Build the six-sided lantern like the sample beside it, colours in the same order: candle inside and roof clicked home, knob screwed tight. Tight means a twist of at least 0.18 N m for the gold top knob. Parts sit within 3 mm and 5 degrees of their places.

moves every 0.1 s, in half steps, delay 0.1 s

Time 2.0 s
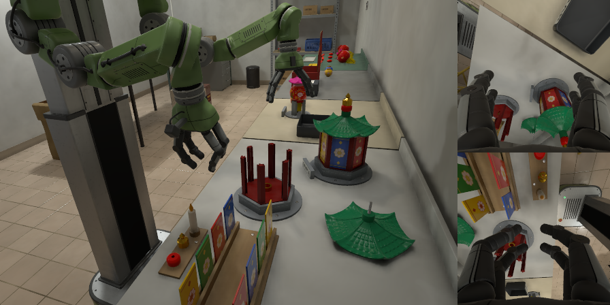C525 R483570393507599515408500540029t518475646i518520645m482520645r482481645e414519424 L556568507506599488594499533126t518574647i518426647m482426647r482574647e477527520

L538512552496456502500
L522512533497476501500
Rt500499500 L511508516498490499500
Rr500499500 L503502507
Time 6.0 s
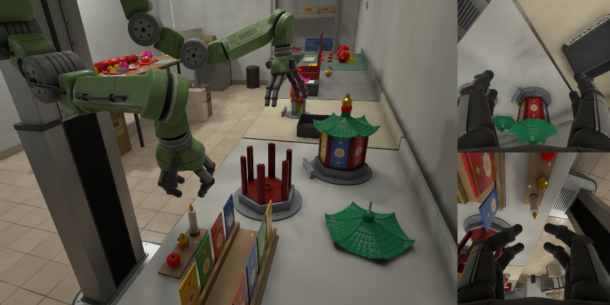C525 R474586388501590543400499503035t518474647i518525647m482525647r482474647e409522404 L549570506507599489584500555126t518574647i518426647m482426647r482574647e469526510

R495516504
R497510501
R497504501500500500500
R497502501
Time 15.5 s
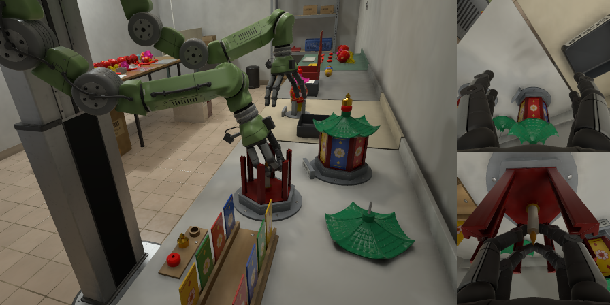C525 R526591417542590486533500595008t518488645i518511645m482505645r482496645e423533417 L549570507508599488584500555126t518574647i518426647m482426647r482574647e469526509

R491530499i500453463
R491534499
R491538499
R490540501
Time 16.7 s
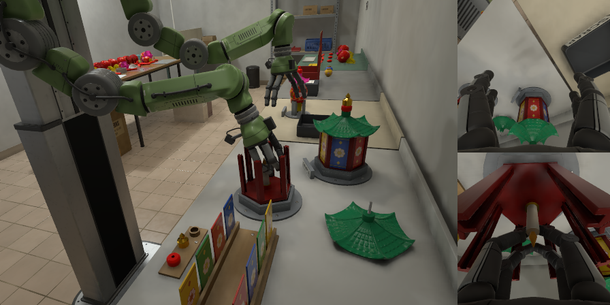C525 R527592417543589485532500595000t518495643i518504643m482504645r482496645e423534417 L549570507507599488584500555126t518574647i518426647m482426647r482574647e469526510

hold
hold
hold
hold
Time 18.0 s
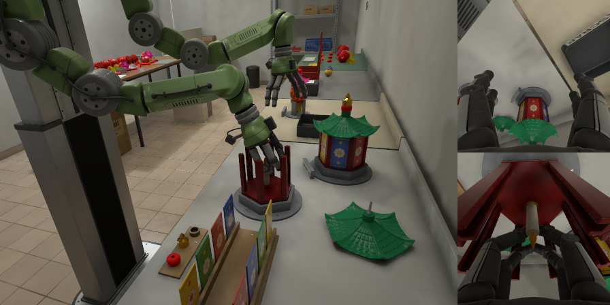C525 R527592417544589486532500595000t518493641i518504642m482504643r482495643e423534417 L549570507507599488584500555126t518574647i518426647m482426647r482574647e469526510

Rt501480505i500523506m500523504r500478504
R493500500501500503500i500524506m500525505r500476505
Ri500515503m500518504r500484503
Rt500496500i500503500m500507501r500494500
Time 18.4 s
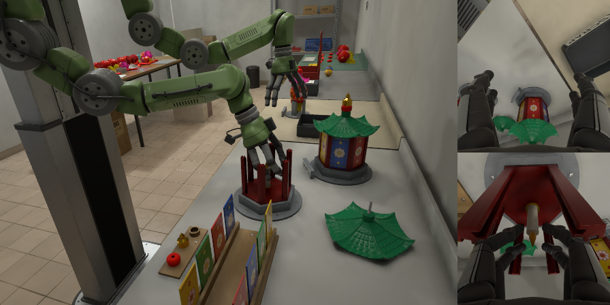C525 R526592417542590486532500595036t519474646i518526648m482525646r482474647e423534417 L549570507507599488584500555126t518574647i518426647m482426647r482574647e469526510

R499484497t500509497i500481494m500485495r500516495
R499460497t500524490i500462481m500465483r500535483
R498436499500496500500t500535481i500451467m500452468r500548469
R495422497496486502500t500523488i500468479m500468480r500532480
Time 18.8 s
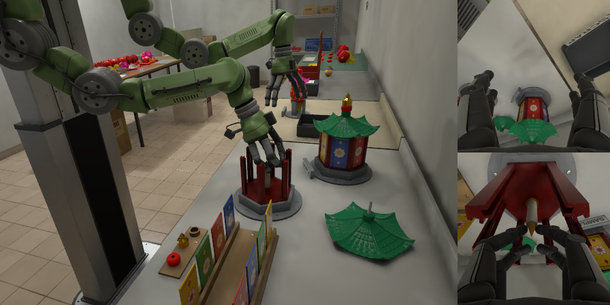C525 R527585417542590486531500595000t519491639i518500636m482504638r482495638e423532417 L549570507507599488584500555126t518574647i518426647m482426647r482574647e469526510

R491426492493476503500t500511496i500487494m500482492r500519492
R482444484491466506500t500506500i500495500m500490498r500511498
R469468466489456507500t500488506i500521510m500517508r500484508
R455486448486444510500t500489504
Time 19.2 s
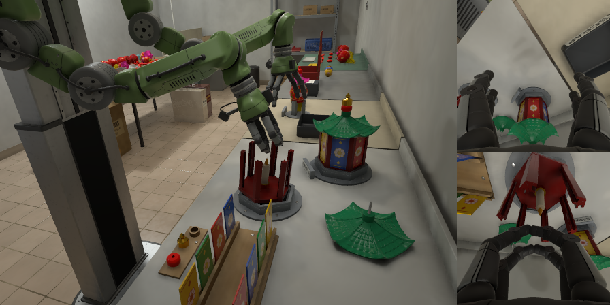C525 R522572412541591492502508600006t519486644i518507643m482510643r482490643e421530415 L549570507507599488584500555126t518574647i518426647m482426647r482574647e469526510

R445496437484434514500t500491503m500514505
R443498433484430518500i500508502
R441506432484430521500r500498501
R443518436485430524500
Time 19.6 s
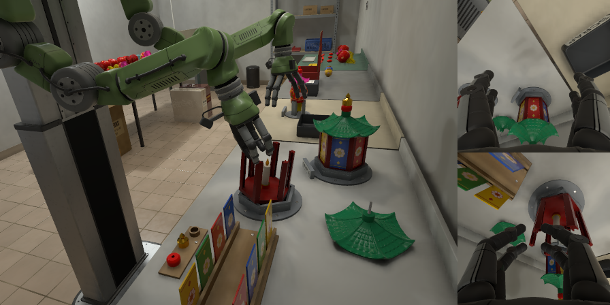C525 R511573399533594499457515589025t519480646i518520647m482520646r482479646e415528410 L549570507507599488584500555126t518574647i518426647m482426647r482574647e469526510

R446530440486430526500
R449540442486430529500
R457544449489436529500
R465548459492442528500
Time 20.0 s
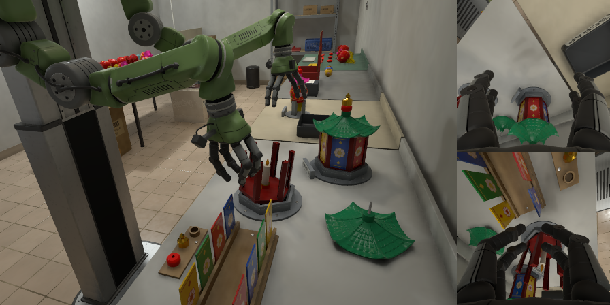C525 R500581387513599503417509556025t519480646i518521647m482520646r482479647e418525407 L549570507507599488584500555126t518574647i518426647m482426647r482574647e469526510

R475546472492456523500
R487542487493472515500
R495530497496484507500
R498514499
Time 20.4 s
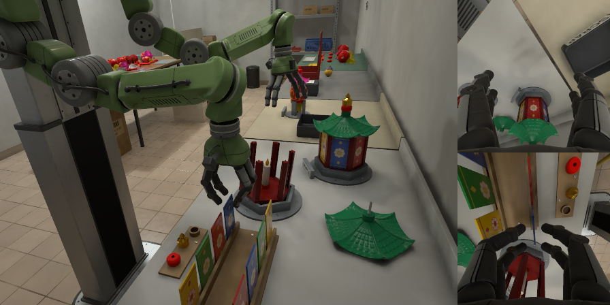C525 R497590383500600500406500534025t519480646i518521647m482520646r482479647e423525405 L549570507507599489584500555126t518574647i518426647m482426647r482574647e469526510

hold
hold
hold
R499498502
R498498506
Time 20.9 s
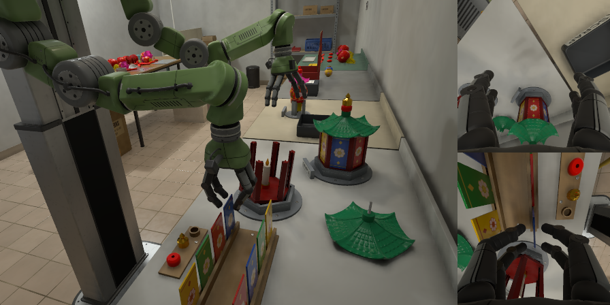C525 R497590384500600500406500533025t519480646i518521647m482520646r482479647e423525405 L549570507507599489584500555126t518574647i518426647m482426647r482574647e469526510

R498500511
hold
R498500503
hold
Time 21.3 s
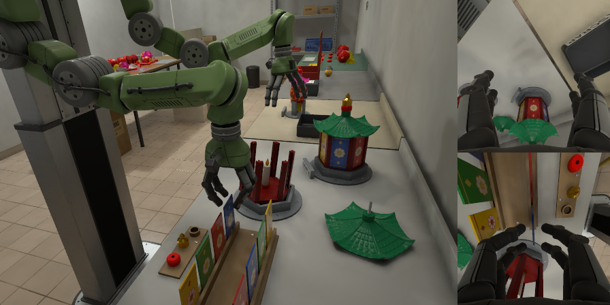C525 R497591385500600500406500534025t519480646i518521647m482520646r482479647e422525406 L549570507507599489584500555126t518574647i518426647m482426647r482574647e469526510

hold
Rt500508500i500491500m500511500r500490500
Rt500516499i500486498m500519502r500481502
Ri500486498m500520502r500481502
Ri500490498m500519500r500482500
Rt500504499i500493498m500515499r500485498
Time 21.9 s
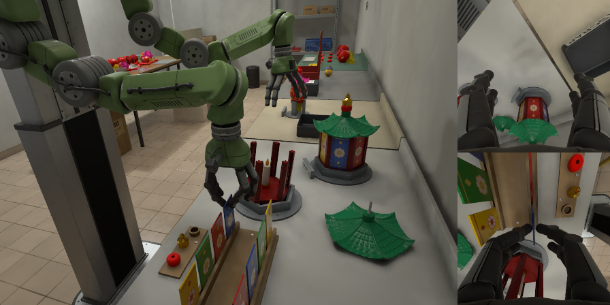C525 R497591385500600500406500534000t519493646i518509646m482541648r482460649e422525406 L549570507507599489584500555126t518574647i518426647m482426647r482574647e469526510

Rt499505497i500489496
Rt499507496i500486494
Rt499509494i500483491m500502499
Rt499511493i500481490
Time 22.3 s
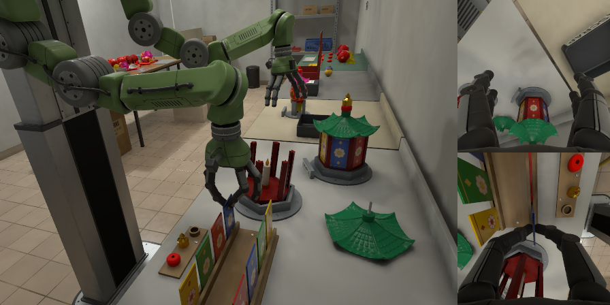C525 R497591385500600500406500534000t518493645i518507646m482550647r482450647e422525406 L549570507507599489584500555126t518574647i518426647m482426647r482574647e469526510

Rt500513493i500481490
Rt500515494i500481490
hold
R498494499
R498476499
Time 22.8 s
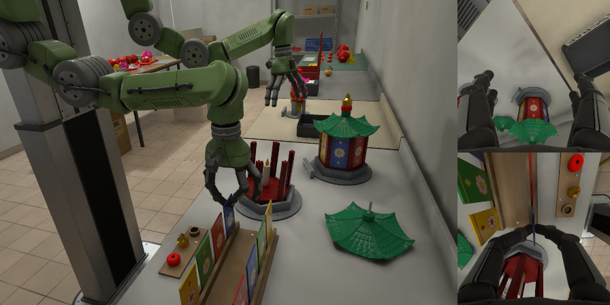C525 R497590385500600500406500534000t518494646i518507645m482551646r482449647e422525406 L549570507507599489584500555126t518574647i518426647m482426647r482574647e469526510

R499454502500496500500e506476499 Le503502499
R506428513500480500500
R516408524500466500500
R525398539502456501500
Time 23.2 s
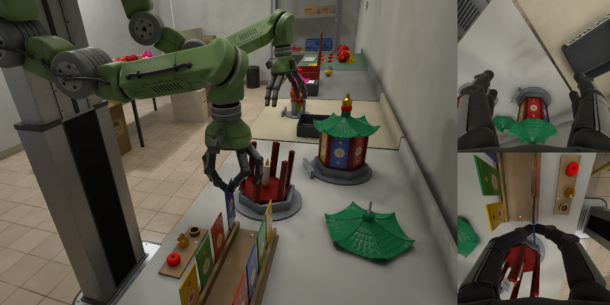C525 R499573389500600500401500517000t518494646i518507645m482551646r482449647e423519406 L549570507507599489584500555126t518574647i518426647m482426647r482574647e469527510

R536394551502450501500
R545400564500450500500
R552412575500450500500
R559432587500450500500
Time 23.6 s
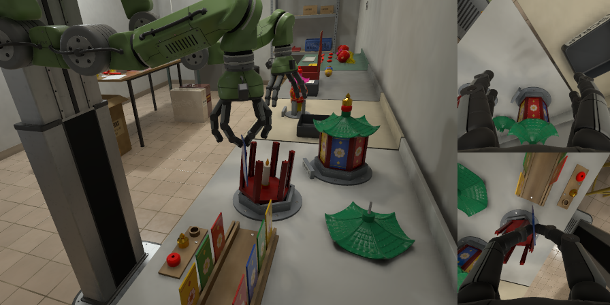C525 R508555401500600500401500484000t518494646i518507645m482551646r482449647e433507409 L549570507507599489584500555126t518574647i518426647m482426647r482574647e469527510

R566452594500450500500
R567476597502452501500
R564492593502454501500
R552502575501462498500
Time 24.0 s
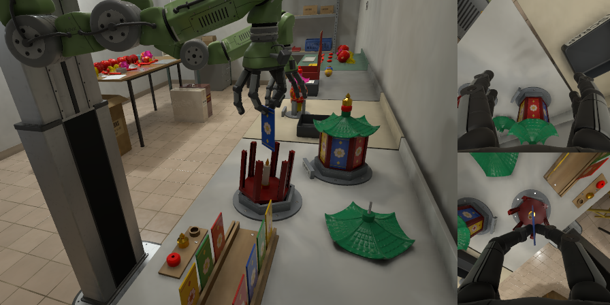C525 R524549424498600499416498446000t518494646i518507645m482551646r482449647e447498417 L549570507507599489584500555126t518574647i518426647m482426647r482574647e469527509

R536510556502472497500
R519520531502482497500
R505524510501490498500
R500518500
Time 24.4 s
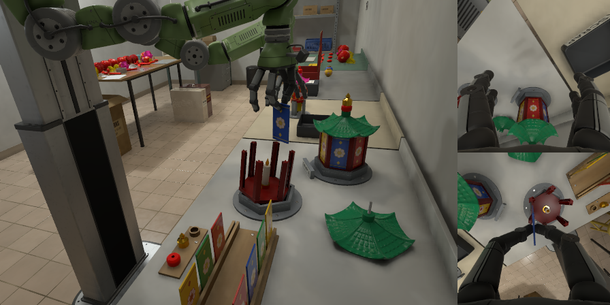C525 R529553430499600499423499437000t518494646i518507645m482551646r482449647e452497421 L549570507507599489584500555126t518574647i518426647m482426647r482574647e469527509

R498510499
R498506499
R497504498501500498500
hold
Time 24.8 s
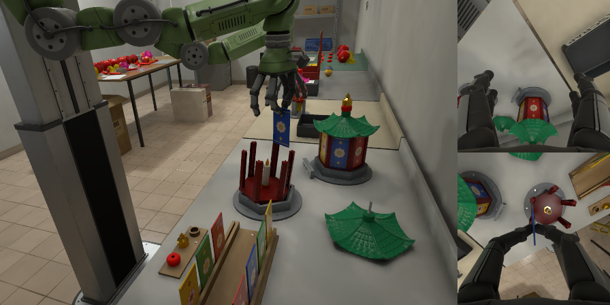C525 R529554430499600500423500437000t518494646i518507645m482551646r482449647e452498421 L549570507507599488584500555126t518574647i518426647m482426647r482574647e469527510

hold
hold
hold
hold
R498480499 L485512479t500494500i500506500m500506500r500494500
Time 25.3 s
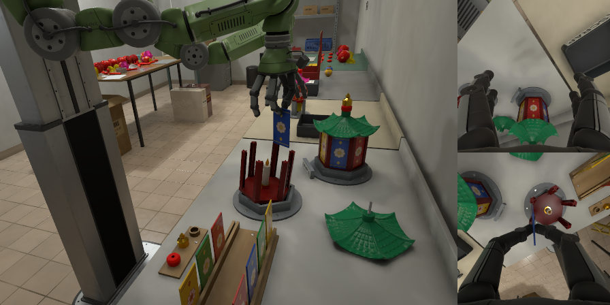C525 R529554430500600500423500437000t518494646i518507645m482551646r482449647e452499421 L549570506508599489584500555126t518574647i518426647m482426647r482574647e469527510

R498460499 L470524457t500489500i500511500m500511500r500489500
R497454498 L457536440500498500500t500488500i500512500m500512500r500488500
R494464498 L453540432499496497500t500491500i500511500m500511500r500489500
R494478498 L451544429499494497500t500494500i500511500m500511500r500489500
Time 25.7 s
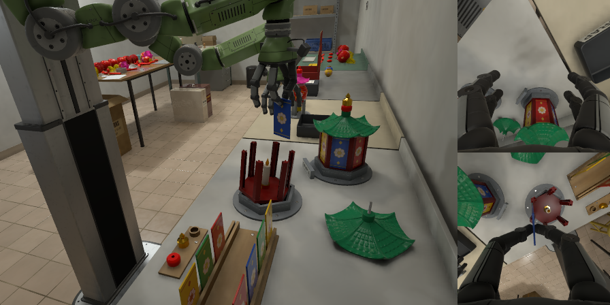C525 R529546430500600500423500437000t518494646i518507645m482551646r482449647e452495421 L542578495508599489583500556106t518561647i518439647m482439647r482561647e461532505

L451544429499492497500t500495500i500511500m500511500r500489500
R498498499 L451546429497490498500t500495500i500511500m500511500r500489500
L451546429495488497500t500493500i500511500m500511500r500489500
L449542427496488495500t500492500i500511500m500511500r500489500
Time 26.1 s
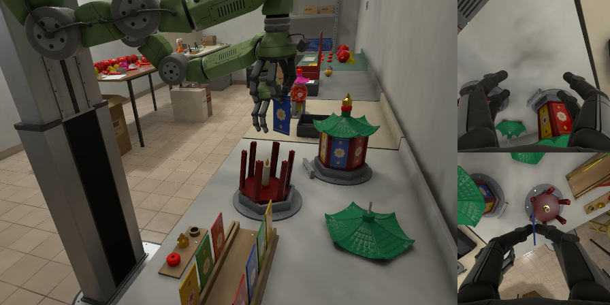C525 R529546430500600500423500437000t518494646i518507645m482551646r482449647e453494421 L532588480511599488578499562086t518554647i518452647m482452647r482548647e450538502

L447540426497486493500t500492500i500511500m500511500r500489500
L445536425496484495500t500492500i500512500m500512500r500488500
L443532426494482494500t500491500i500511500m500511500r500488500
L441524425494480494500t500491500i500505500m500505500r500495500
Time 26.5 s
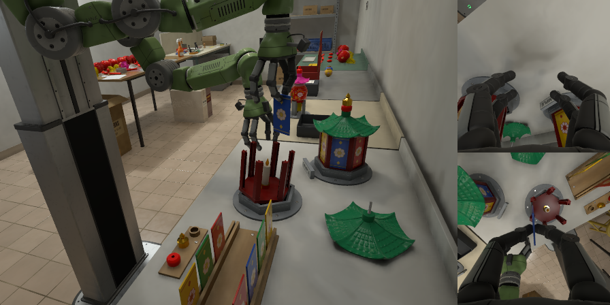C525 R529546430500600500423500437000t518494646i518507645m482551646r482449647e453494421 L519597462517598487569497572059t518542647i518467647m482467647r482533647e439542501

L437516427494478494500t500490500i500505500m500505500r500495500
L436504429493476493500i500501500m500501500r500499500
L438496430491474492500t500491498i500517496m500517496r500483496
L446496440492478495500t500498500i500501500m500501500r500499500
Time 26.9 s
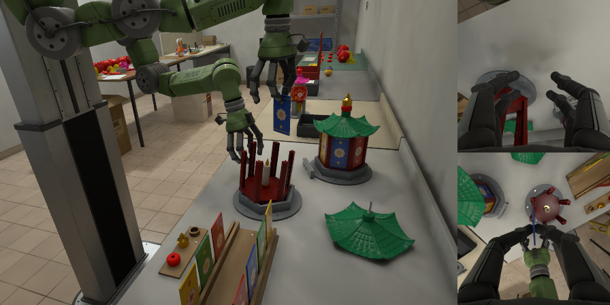C525 R529546430500600500423500437000t518494646i518507645m482551646r482449647e453494421 L508598448524596487557497582046t518533647i518471646m482471646r482528646e431544503

L458498450492482497500t500495499i500505499m500505499r500496499
L468502456492484497500t500499500i500493501m500493501r500507501
L476502459495486497500
L481504459497492498500t500500501
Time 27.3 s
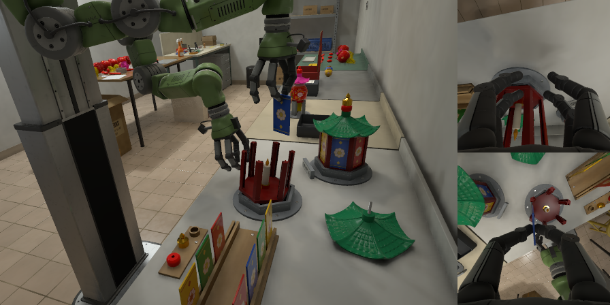C525 R529546430500600500423500437000t518494646i518507645m482551646r482449647e453494421 L501598438529595486546499589042t518530646i518472646m482472646r482528646e430544503

L482506460498496499500
L485506467
L488504474
L492502483
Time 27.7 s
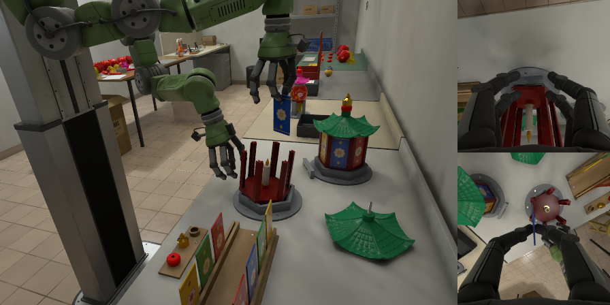C525 R529546430500600500423500437000t518494646i518507645m482551646r482449647e453494421 L498599431529595486544499590044t518530647i518470646m482470646r482529646e431544500

L496500491
L498500496
hold
L498500499
hold
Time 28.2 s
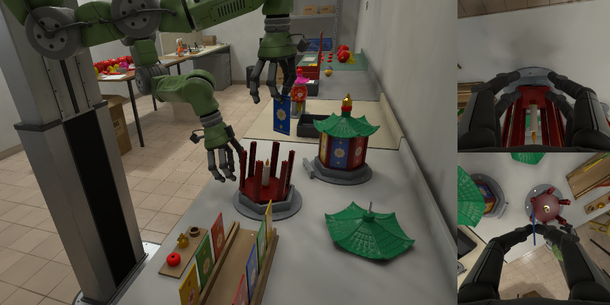C525 R529546430500600500423500437000t518494646i518507645m482551646r482449647e453494421 L498600429529595486544500590044t518530647i518470646m482470646r482529646e432544499

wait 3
L500498500
L504498498
L508498495500498500500
L509498494
L506500494498498499500
